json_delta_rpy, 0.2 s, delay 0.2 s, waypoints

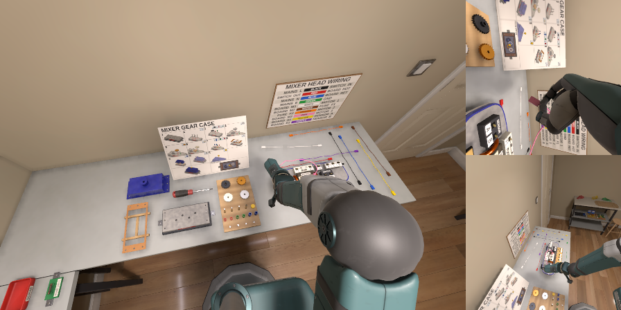R 195 588 217, 54 35 -77, -44 89 9, 0, tips 17 42 106, 19 52 108, 7 46 62. Base. Head 82 58. Camera -52 241 930, 7 52 -85, 99 -14 0

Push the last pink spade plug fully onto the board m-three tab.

{"arm": {"position": {"x": 1.0, "y": 0.6, "z": 0.3}, "rotation": {"roll": 0.0, "pitch": -0.1, "yaw": -0.1}, "thumb": {"thumb_x": 5.8, "thumb_y": 25.9, "thumb_z": -22.4}, "index": {"index_x": 6.8, "index_y": -23.8, "index_z": -22.8}, "middle": {"middle_x": 0.0, "middle_y": 0.2, "middle_z": -0.4}}, "base": {"forward": -7.1, "left": 0.0, "turn_left": 0.0}, "head": {"pan": -0.5, "tilt": 0.0}}
